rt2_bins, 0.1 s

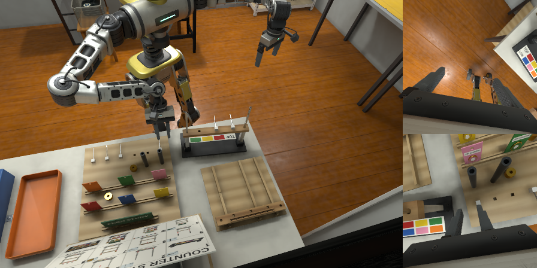R 387 -264 102, 36 -21 -91, -52 -86 0, 32. L 444 278 253, 0 0 -100, 0 -100 0, 110. Base. Camera 872 -522 898, -40 40 -83, 67 74 3

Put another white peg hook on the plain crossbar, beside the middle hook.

0 128 123 120 128 128 128 181 128 128 128 128 128 128 0 128 128 128
